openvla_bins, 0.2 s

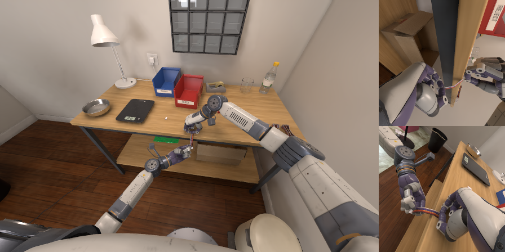R 14 40 678, -2 73 68, -98 -13 11, 0, tips 17 41 105, 20 50 106, 6 45 63, -10 43 56, -22 42 51. L 18 105 661, 90 -38 -23, -21 8 -97, 0, tips 17 -39 106, 19 -52 107, 6 -45 63, -10 -43 56, -22 -42 51. Head 8 46. Camera 1247, 0 -70 -71

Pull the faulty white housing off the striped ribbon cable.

128 128 128 128 128 128 0 128 128 128 128 128 128 128 128 128 128 128 128 128 128 128 129 127 132 156 135 124 1 128 128 128 128 128 128 128 128 128 128 128 128 128 128 128 128 128
